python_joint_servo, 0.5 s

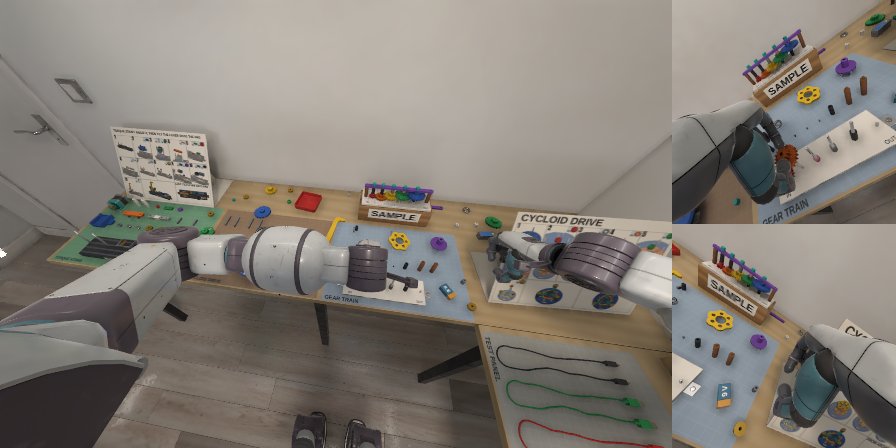R joints 77 86 -92 130 37 -51 64, 503 -381 150, 0 0 -100, 100 0 0, 10, tips 24 37 133, 26 80 135, 9 54 93. L joints 60 31 -84 128 17 -99 87, 462 -34 92, -2 2 -100, -100 0 2, 10, tips 24 -37 133, 27 -78 135, 9 -56 79. Torso joints 554. Base. Head 9 50. Camera 124 12 710, 64 10 -76, 15 -99 0
right.servo_j([1.345, 1.501, -1.608, 2.276, 0.647, -0.884, 1.125])
right.gripper.move(0.010)
right.move_thumb(0.024, 0.037, 0.133)
right.move_index(0.026, 0.080, 0.135)
right.move_middle(0.009, 0.054, 0.093)
left.servo_j([1.047, 0.535, -1.470, 2.242, 0.299, -1.735, 1.516])
left.gripper.move(0.010)
left.move_thumb(0.024, -0.037, 0.133)
left.move_index(0.027, -0.078, 0.135)
left.move_middle(0.009, -0.056, 0.079)
torso.move(0.554)
base.move(0.000, 0.000, 0.000)
head.move(0.149, 0.869)

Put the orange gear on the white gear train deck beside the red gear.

right.servo_j([1.345, 1.500, -1.607, 2.276, 0.646, -0.885, 1.126])
right.move_middle(0.009, 0.055, 0.092)
left.servo_j([1.046, 0.516, -1.513, 2.235, 0.218, -1.770, 1.517])
left.gripper.move(0.000)
left.move_thumb(0.025, -0.041, 0.131)
left.move_index(0.027, -0.073, 0.133)
